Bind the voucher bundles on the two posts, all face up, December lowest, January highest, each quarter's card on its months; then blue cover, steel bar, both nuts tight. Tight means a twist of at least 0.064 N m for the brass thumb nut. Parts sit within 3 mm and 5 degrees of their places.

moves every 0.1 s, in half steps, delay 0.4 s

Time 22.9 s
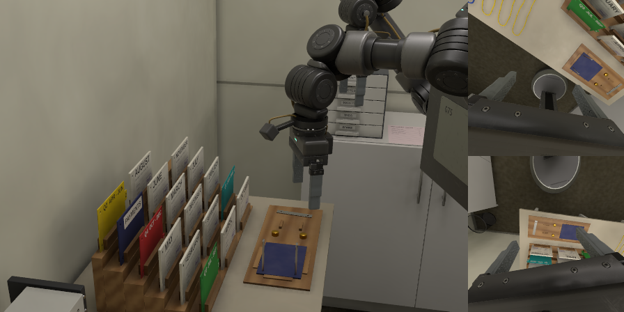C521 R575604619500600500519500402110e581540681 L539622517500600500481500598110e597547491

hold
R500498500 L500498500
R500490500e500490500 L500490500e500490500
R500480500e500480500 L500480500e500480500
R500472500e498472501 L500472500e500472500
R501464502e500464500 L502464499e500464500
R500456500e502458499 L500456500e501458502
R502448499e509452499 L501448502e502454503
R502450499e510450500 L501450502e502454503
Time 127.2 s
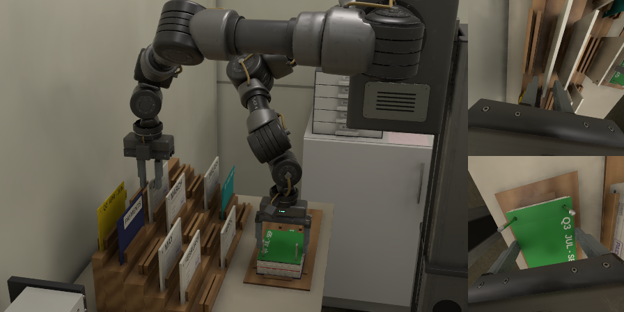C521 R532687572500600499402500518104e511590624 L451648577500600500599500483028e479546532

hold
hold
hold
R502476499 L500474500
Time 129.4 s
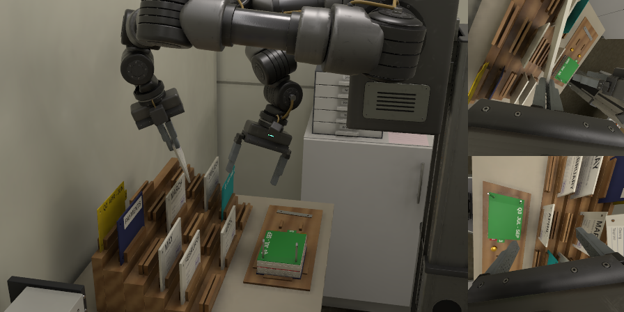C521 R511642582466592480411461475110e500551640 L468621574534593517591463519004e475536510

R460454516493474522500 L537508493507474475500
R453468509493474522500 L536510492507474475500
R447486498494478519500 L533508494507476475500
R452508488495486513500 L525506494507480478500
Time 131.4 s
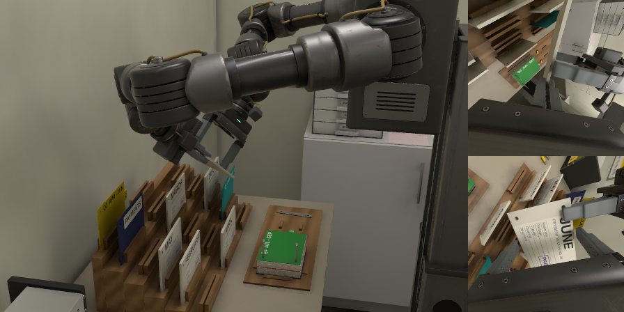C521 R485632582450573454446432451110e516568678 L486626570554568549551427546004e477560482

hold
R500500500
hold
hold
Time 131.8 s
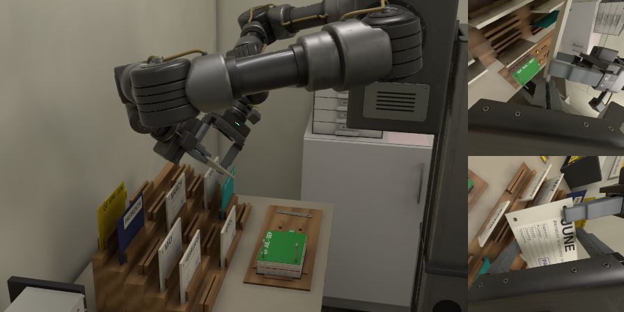C521 R485633581450573454446432451110e516569677 L486626570554568549551427546004e477560482

hold
R500500500500500500490 L500500500500500500524
hold
hold
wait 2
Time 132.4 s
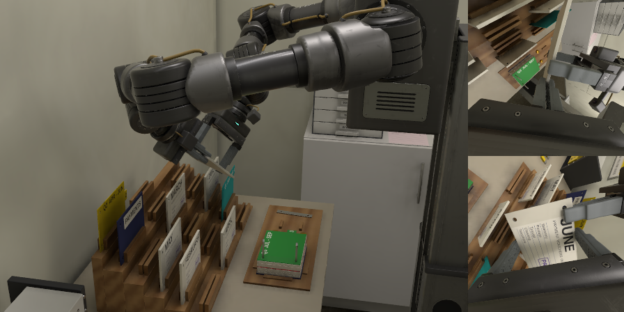C521 R484633581450573454446432451104e516569677 L486626570554568549551427546004e477560482

hold
R507504500502502499500 L493490493
R516512498503508493500 L479472481
R527522496504514488500 L470466468499504506500
R535530495506520484500 L467476460496514512500
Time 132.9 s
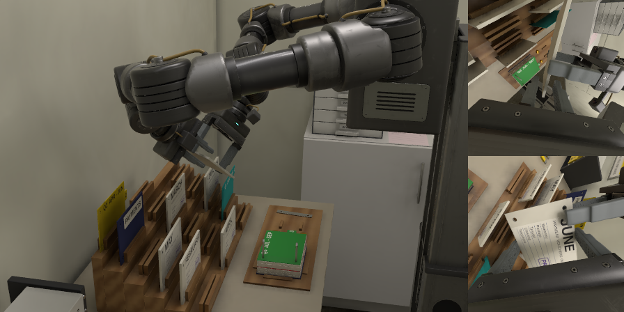C521 R484633581450573454446432451104e516569677 L486626570554568549551427546028e477560482

R544538496506522481500 L472494461494522519500
R545538498505524479500 L485514472492526523500
R545538498505524479500 L492526479493526525500
R545538498508524480500 L494528482493526525500
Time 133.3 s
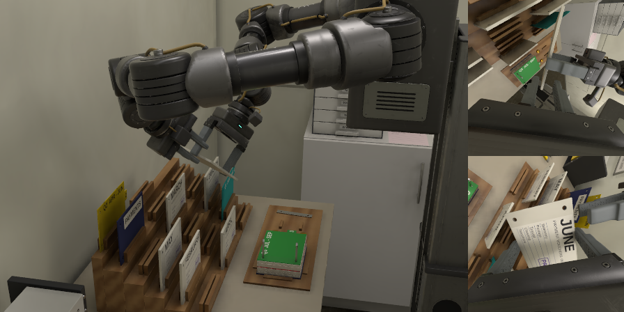C521 R487635581451576458440435453104e514569674 L482621567554569548552428545028e477556480

R545538495508524480500 L493528480491526526500
R544536493508524480500 L494528477492526527500
R545538495508524480500e481500432 L492528479494526526500e498478514
R547538496506524481500e484492433 L493528480493526525500
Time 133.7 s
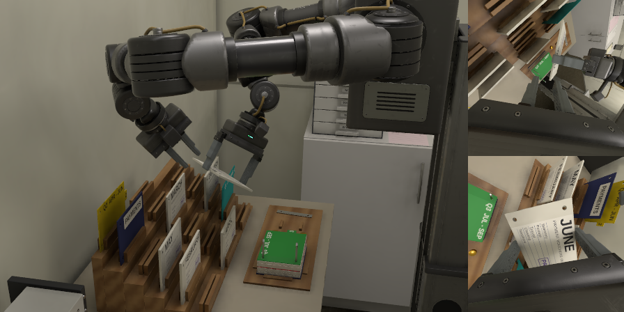C521 R497643580456584468424447462104e508569661 L478623560550579536570439538028e476548484

R547536496505524479500e490496441 L492526481491526526500
R547536496505524479500e492502451 L493526480491526526500
R548536495505524479500e496502449 L491526480491526526500
R547536494505522479500e499506454 L491526480494526526500
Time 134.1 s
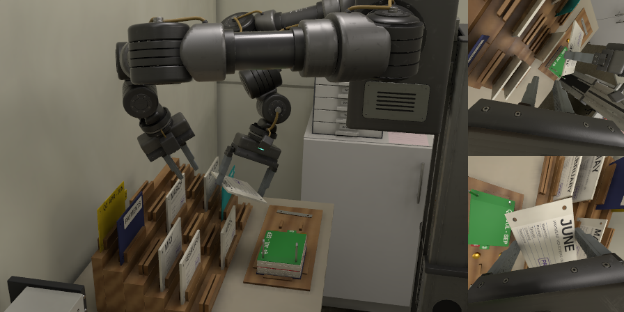C521 R506652579465592480412461474104e504569646 L477629556539589523586456525028e475545487

R547536494507522478500 L492526481493528525500
R548536495507524478500 L492524481493526525500
R548536495505524479500 L488536484493524525500
R545534495504522482500 L484554487495524523500
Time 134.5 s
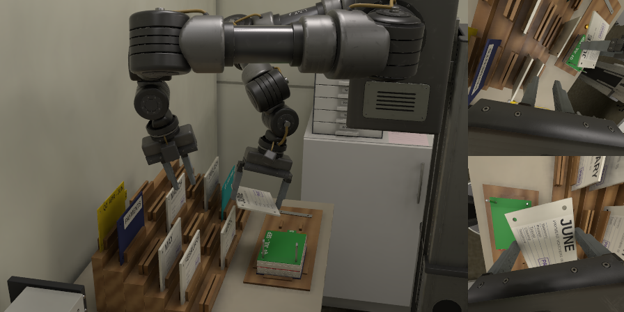C521 R516660579476596489404475490104e502569634 L475635551525596511596474509028e475542490

R541530495506520484500 L481566491496518518500
R529522496504514488500 L482560496497508510500
R518514497501508492500 L487544499
L496520501
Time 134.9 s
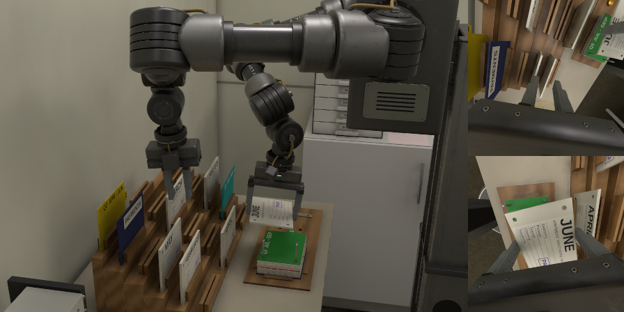C521 R526668577490599496401490506104e504575628 L473641547508600503599492491028e474542493

R503500500
R502498499500500500500
hold
hold
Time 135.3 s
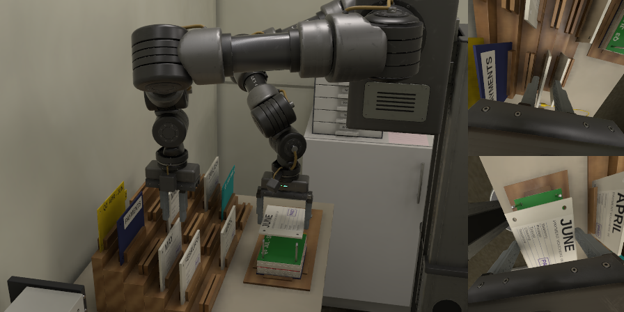C521 R533673577499600500401499517104e506580626 L469654546500600500599500483028e474550496

R496500483 L498516501
R492502469 L498530501
R494504475500502500500 L498536501
R499504491 L497530500
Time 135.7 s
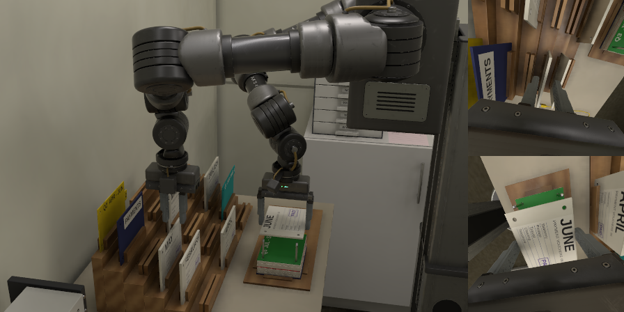C521 R533673577500600500401500517104e506581626 L469654546500600500599500483028e474551496

R500506500 L500518500
R502512503
R501524502 L501500502
R500534500
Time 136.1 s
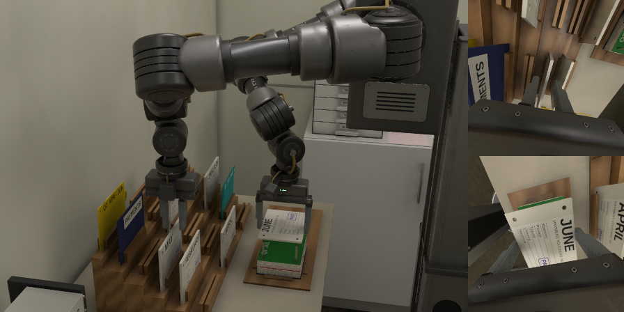C521 R532673572500600500402500518104e506581622 L469659546500600500599500483028e475554497

R500542500
R500544500
R500536500
R501524502
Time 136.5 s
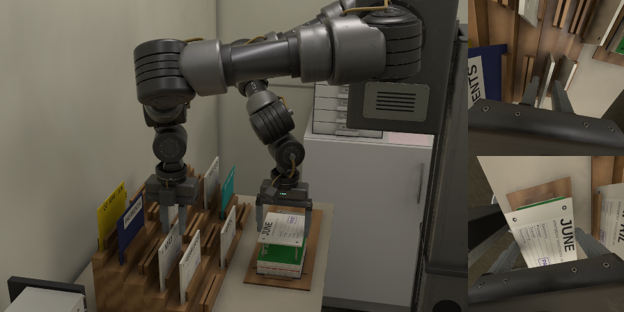C521 R532676572500600500402500518104e507583622 L469661547500600500599500483028e475556497

R500512500
R500504500
hold
R500498500500500500510 L500500500500502500472
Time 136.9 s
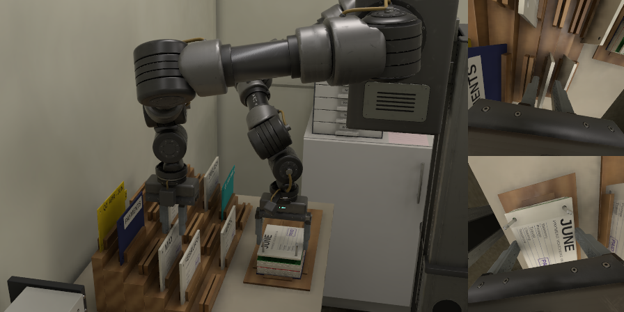C521 R532685572500600500402500518104e510589623 L469662546500600500599500483028e475556497

hold
L500500500500500500500
hold
R502500499
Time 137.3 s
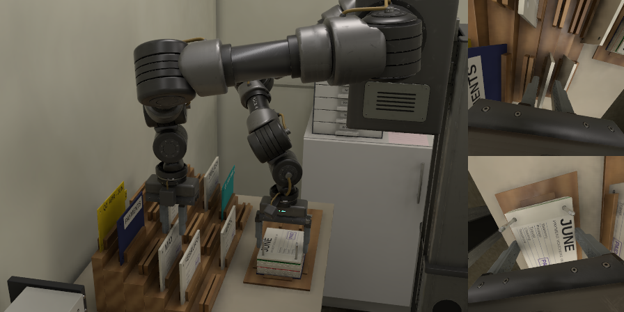C521 R532687572500600500402500518104e511590623 L469662546500600500599500483028e475556497

hold
hold
hold
R500476500 L501472502e497474500
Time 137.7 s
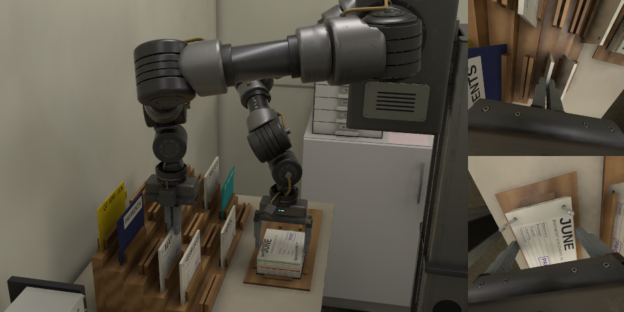C521 R532687572500600500402500518110e511590623 L469662546500600500598500483004e475556497

R500450500 L501444502e497452495
R498424501498498501500 L500416500
R497410502500496503500 L500402500
R483412510499488508500e466424497 L501392504500498497500
R469422515497482517500e467410494 L503398510500494493500e504430492
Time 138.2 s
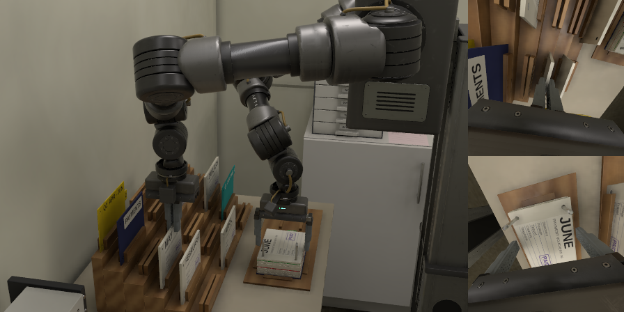C521 R532683572500600500402500518110e510589623 L469658547500600500598500482004e475555497

R461434521495478521500e473416504 L503426522502486486500e501452502
R459446522495474521500 L505460535507478478500e501484512
R459452522495474521500 L507484541506474474500
R458452520493474522500 L506494543506474474500
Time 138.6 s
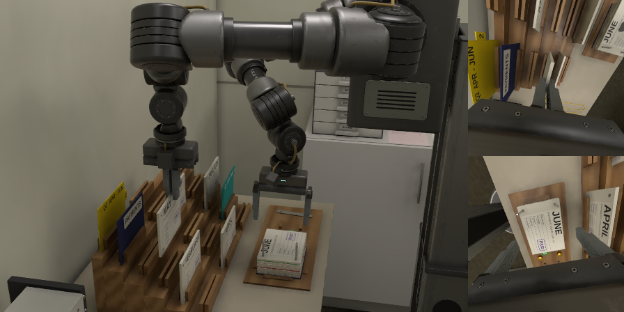C521 R530666573495600498401495512110e505576623 L469637547501600501599499484004e474541494

R458452520495474523500 L506498543507474475500
R458452520495474523500 L505496541507474475500
R459452519493474522500 L506496540507474475500
R459450519493474522500 L506496543509474474500
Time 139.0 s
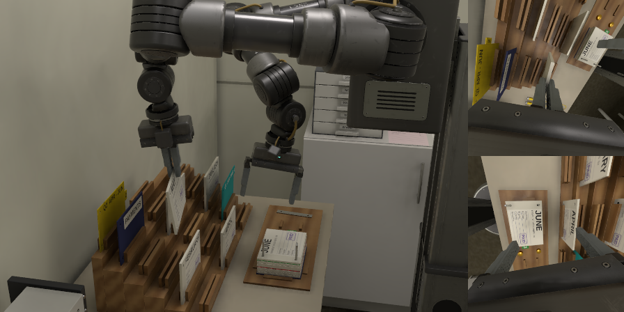C521 R521654578480598491402480494110e500561626 L470629554516599506599484499004e475535496

R459450519495474523500 L507496544509474474500
R459450519495474523500 L504494544507474475500
R461450521493474522500 L505496541507472475500
R461450521493476522500 L505494541507472475500
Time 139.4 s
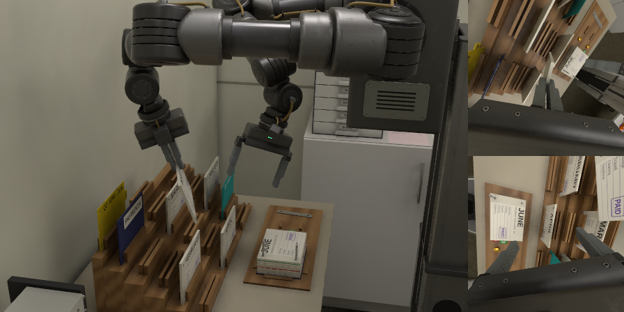C521 R513645581468593483409465479110e500553636 L471628562530594514594468515004e474540499

R462450519493476522500 L504494544507474475500
R460452516493474522500 L504494544507474475500
R453468506493474522500 L503494542507474475500
R444486498495476521500 L502494540508476477500
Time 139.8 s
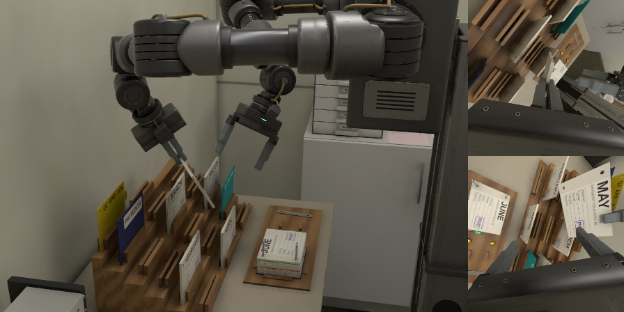C521 R504634585458586472421450464110e503549654 L472627571543586527581450530004e474547502

R452508488496486515500 L502496533506480481500
R464522481497494507500 L502498523504484485500
R481520484 L500498510
hold
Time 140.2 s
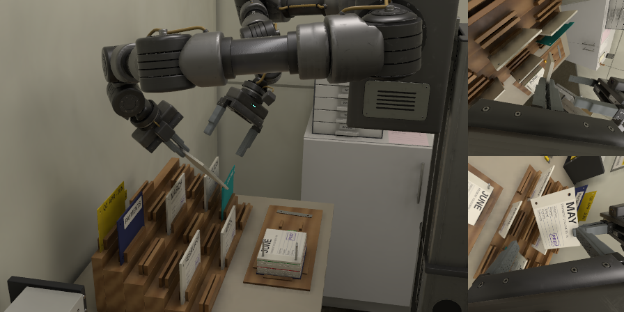C521 R494624588451576458440435453110e513554676 L472626581552574542561433542004e475554505

hold
L504500502500500500500
hold
L500500500
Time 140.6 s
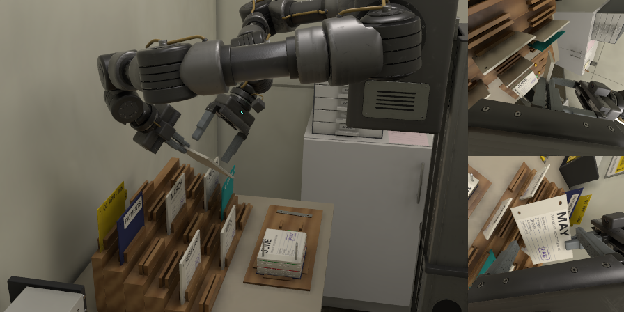C521 R487627585449573455445432451110e517564681 L472626586554568549551427546004e475558506

R498508494
R491520484498498501500
R489524481
R488520486e497516485
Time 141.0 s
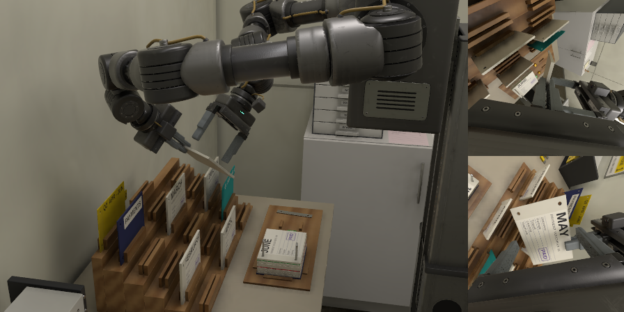C521 R487627586449573455445432451110e517564681 L473626586554569549551427546004e475558506

R490512490
R494510495
R498504497
R499502498
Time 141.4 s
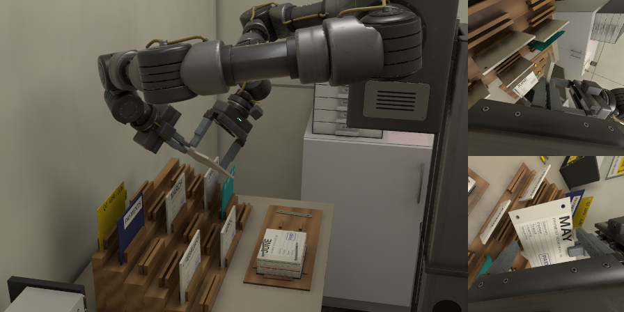C521 R486631583449573454446431451110e518569680 L472626586554569549551427546004e475558506

hold
R500500500500500500486
hold
hold
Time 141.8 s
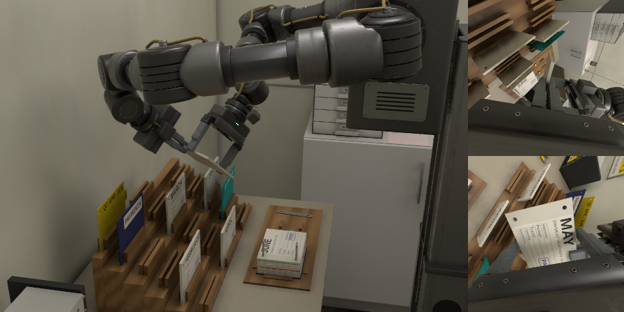C521 R484633581449573454446431451110e517570678 L472626586554568549551427546004e475558506

hold
hold
hold
L500500500500500500524
hold
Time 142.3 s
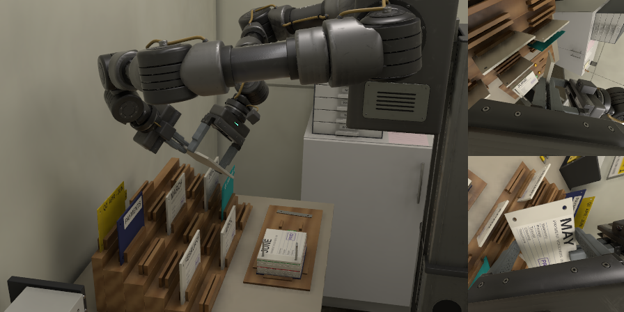C521 R484633581449573454446431451104e517570678 L472626586554569549551427546004e475558506

hold
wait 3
R507504500500504497500 L494488492
R519514499503510493500 L478470479
R531526495505516487500 L475466464499504506500e494458482
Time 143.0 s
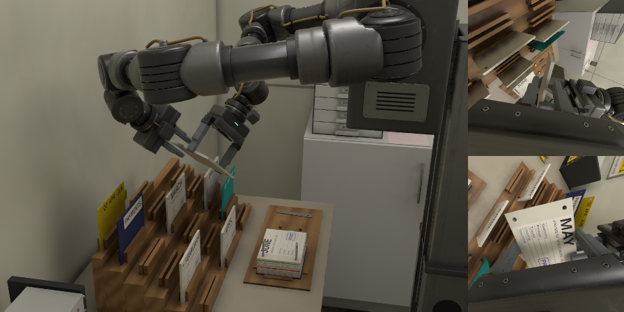C521 R484633581449573454446431451104e517570678 L472626586554568549551427546028e475558506

R541536493506522481500 L487480450498514514500
R547540494507524478500 L506500447495522521500
R550542494507526478500 L521518453493526525500
R549542497508526477500 L528528460491528526500
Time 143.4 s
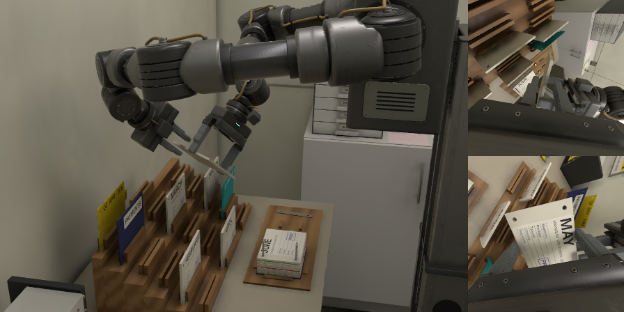C521 R486634582450574456443433453104e516570676 L470623584554569549551427546028e475556505

R549542497508526477500 L532530465491528526500
R549540497508526477500 L531532464491528526500
R553542495507526478500e477490419 L531532464491528526500
R551542493507526478500e480486423 L531530464493526525500
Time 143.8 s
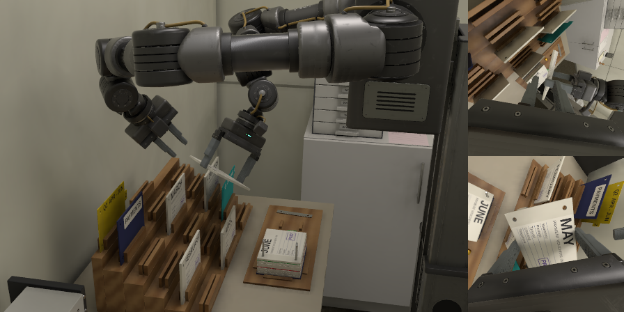C521 R495643580455583467426445461104e509570663 L471622574550577539566437540028e474549499

R550540494508526477500e487498433 L528530463494526526500
R553540495507526475500e492498437 L528530463492528527500
R553540495505526477500e496504446 L529528465491528526500
R553538495507524478500 L529528465491528526500
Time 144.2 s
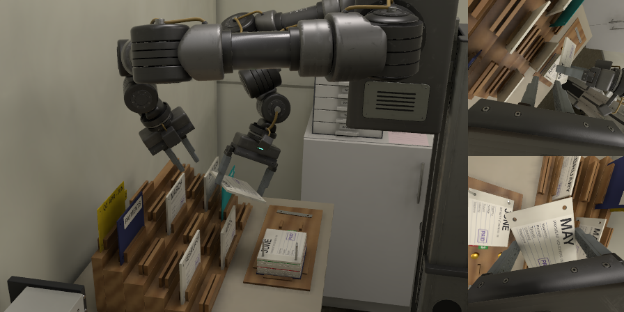C521 R506652580464591479412460475104e504569647 L477629566541588524584453527028e474547496

R553538495507524478500 L527530466493526525500
R553538495507526478500 L527530466493526525500
R551538493507526478500 L529530465493528525500e500500510
R545534495505522479500 L525524470493524522500
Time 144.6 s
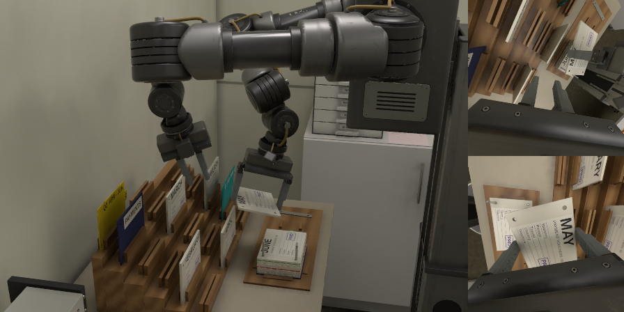C521 R517661578477597490403476491104e502569633 L483636558526596512595472511028e474546494

R537526496503516483500 L520518476494520519500
R522516497501510492500 L512512486496512512500
L507506495
R502500499
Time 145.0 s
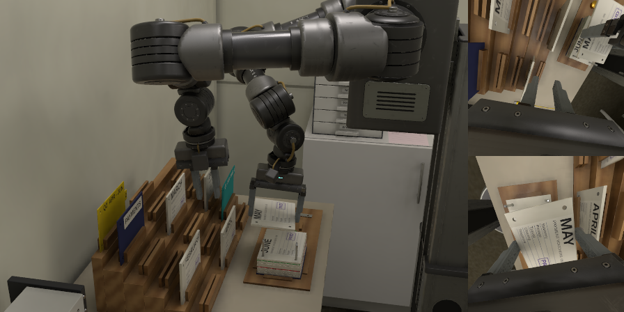C521 R528669577492600498401492509104e505577627 L489642551510599504599491492028e474547494

hold
hold
R497500485
R494502470
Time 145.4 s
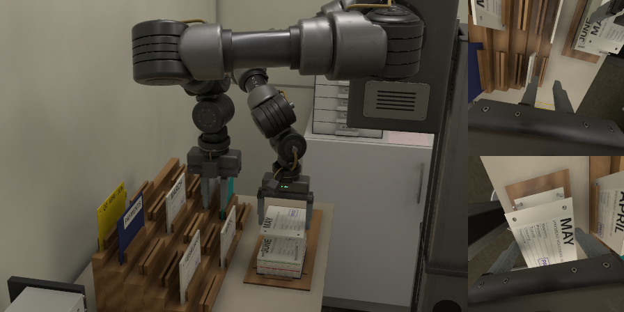C521 R533673577500600500402500517104e506581626 L492645547500600500599500483028e474548496

R495504476
R497506490
R500508500
R501514502
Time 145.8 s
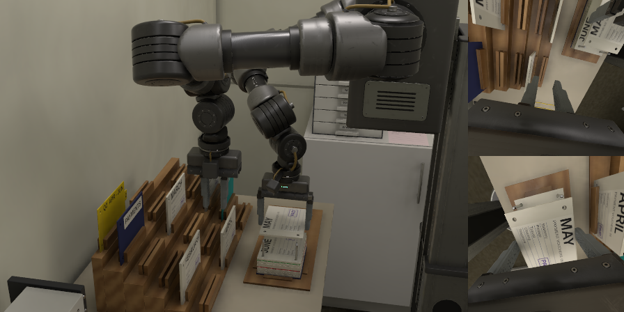C521 R533673575500600500401500517104e506581625 L492645547500600500599500483028e474548496

R501532502
R500548500
R500548500
R500538500500500500510
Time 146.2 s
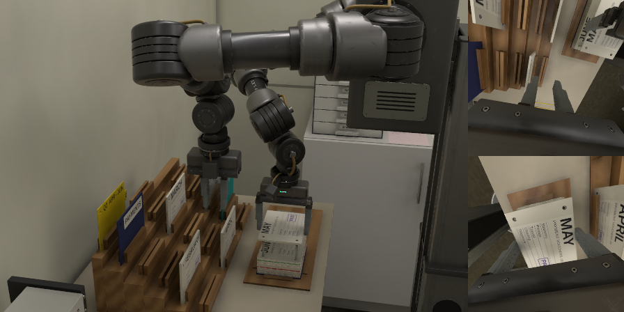C521 R532674572500600500401500517104e507582622 L492645547500600500599500483028e474548496

R500522500
hold
hold
hold
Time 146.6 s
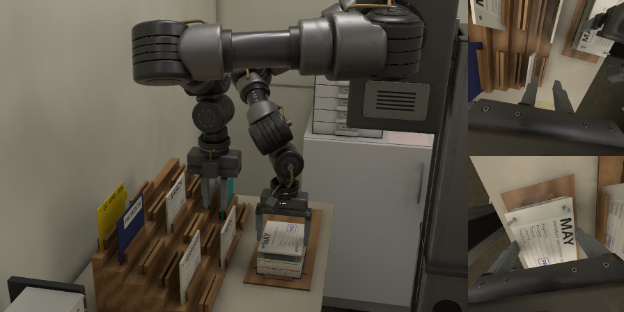C521 R532683572500600500401500517104e510588623 L492645547500600500599500483028e474548496

hold
R500476500
R501448502
R498424504498500501500
